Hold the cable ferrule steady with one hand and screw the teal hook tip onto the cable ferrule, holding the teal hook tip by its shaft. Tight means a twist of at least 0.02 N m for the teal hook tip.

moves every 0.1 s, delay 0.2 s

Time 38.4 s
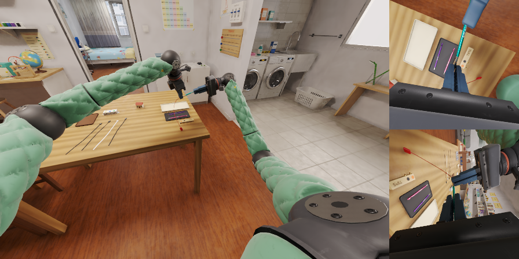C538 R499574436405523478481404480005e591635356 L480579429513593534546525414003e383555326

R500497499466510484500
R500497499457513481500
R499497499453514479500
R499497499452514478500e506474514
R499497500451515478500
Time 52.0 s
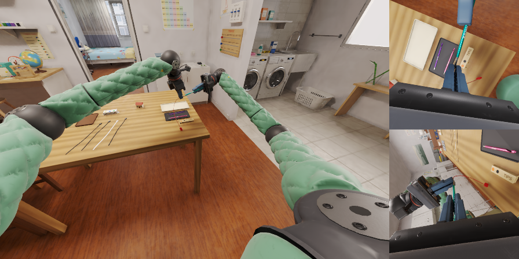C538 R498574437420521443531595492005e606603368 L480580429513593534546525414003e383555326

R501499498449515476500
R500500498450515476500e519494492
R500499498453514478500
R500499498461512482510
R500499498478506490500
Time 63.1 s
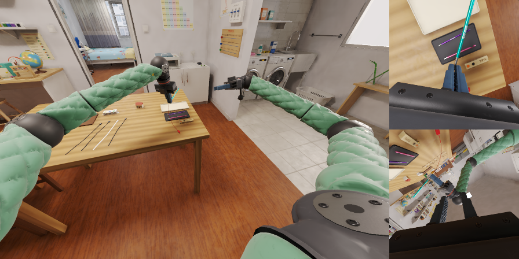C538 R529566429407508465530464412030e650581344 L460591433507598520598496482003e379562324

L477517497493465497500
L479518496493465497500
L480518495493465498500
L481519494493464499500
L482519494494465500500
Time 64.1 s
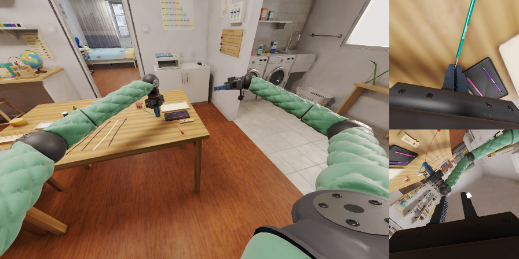C538 R530566429407508465530464412030e651581344 L440615428500600500545500589003e375577320

L498513498
L499507499
L499502499
hold
hold
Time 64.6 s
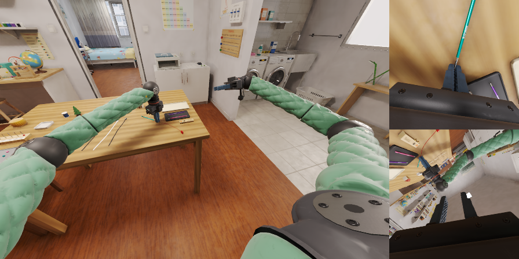C538 R530566429407508465530464412030e651580344 L439622428500600500543500590003e375580319

L500499499500500500521
hold
hold
hold
hold
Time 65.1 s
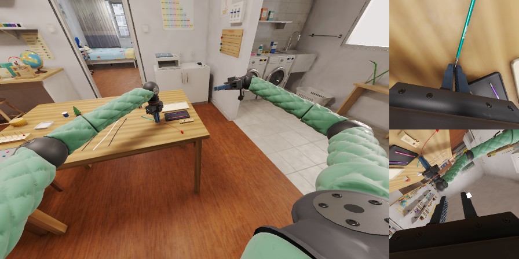C538 R530566429407508465530464412030e651581344 L439622428500600500543500590024e375580319

hold
L500494498
L500484497
L499471496503500500500
L499461492509500500500
L499457489516500500500e480494489
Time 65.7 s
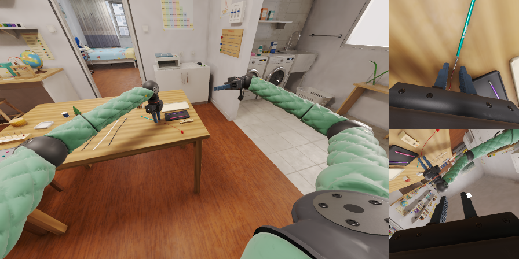C538 R530566429407508465530464412030e651580344 L439618428500600501543499590024e374578319

L500459487522500500500e474499483
L500464487522500500500
L500472489515500500500
L501480492509500500500
L500490496
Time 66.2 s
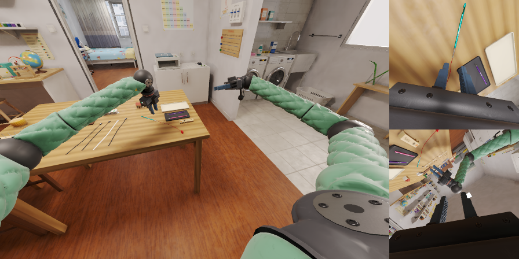C538 R530566429406508465530464412030e651581344 L439597422499594533543470585024e359574310

hold
hold
hold
hold
hold
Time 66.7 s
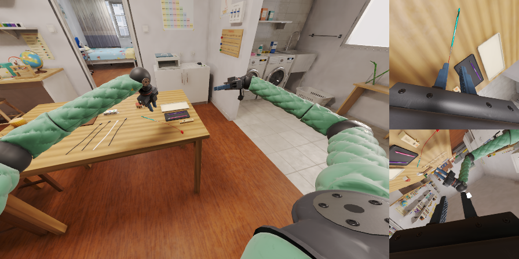C538 R530566429407508465530464412030e651581344 L439594421499593538543466584024e358574309

hold
hold
hold
L500498499
hold
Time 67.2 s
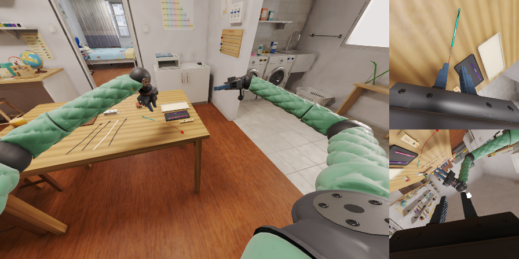C538 R530566429407508465530464412030e651581344 L439594421499593538543466584024e358574309

hold
hold
hold
hold
hold
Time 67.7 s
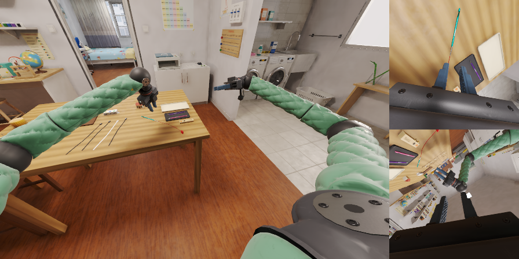C538 R530566429407508465530464412030e651581344 L439594421499593538543466584024e358574309

done
